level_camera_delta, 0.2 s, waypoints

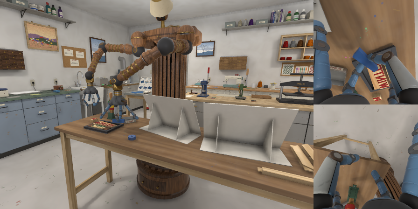R -648 329 1590, 0 100 0, 86 0 52, 58, tips 0 -39 179, 147 0 157, 0 39 179, -146 0 157. L -282 353 1166, 0 100 -1, -8 -1 -100, 22, tips 0 21 179, 138 0 165, 0 -20 179, -136 0 166. Base. Camera 1236, 0 20 98, 100 0 0

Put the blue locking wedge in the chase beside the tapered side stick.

R500500500500500500501i500500500m500500500r499500500 L464500548501528501485t500497499i502500498m500505498r500500500 B500500500
